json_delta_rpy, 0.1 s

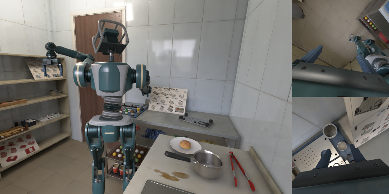R 659 -300 162, 23 -25 -94, -72 -70 1, 61. L 154 472 425, 0 0 -100, 0 -100 0, 110. Base. Camera -1039 -165 519, 97 -8 -22, -8 -100 3

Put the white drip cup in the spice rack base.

{"right": {"position": {"x": 0.0, "y": 0.9, "z": -15.8}}}
